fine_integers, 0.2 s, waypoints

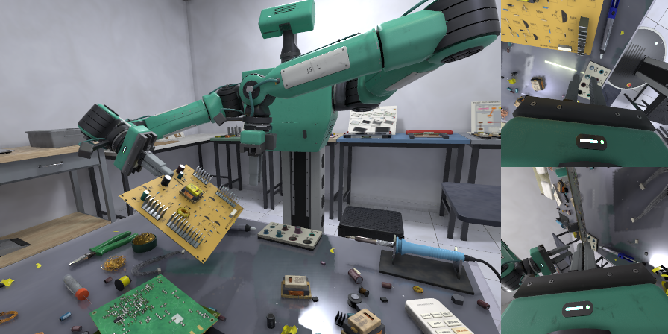R 593 -142 202, -14 79 -60, 9 -59 -80, 2. L 473 30 172, 2 -8 -100, -99 -15 -1, 20. Base. Camera 1018 289 333, -88 -43 -21, -43 90 -5
59273,-14207,20178,-22088,-1780,991,239,47256,2951,17233,23466,-20153,1019,2038,0,0,0

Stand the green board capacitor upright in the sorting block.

59216,-14196,20181,-22008,-1785,974,0,54353,1084,23126,21971,-20157,3141,2038,-2,4,0
